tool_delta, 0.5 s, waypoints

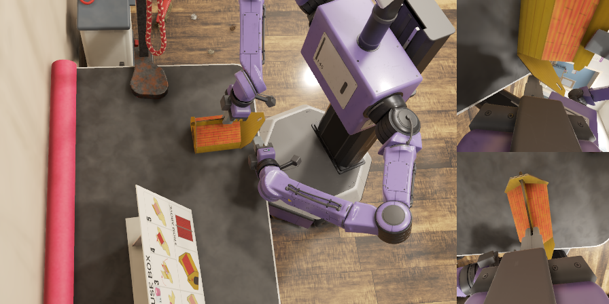R 155 1538 799, -20 98 -4, -17 1 99, 3. L 253 1610 765, -15 46 88, -7 -89 45, 0. Base. Camera 1654, 9 91 41, 99 -10 0

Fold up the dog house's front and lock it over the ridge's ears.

R501499502500500501497 L522528497485500500500 B500500500
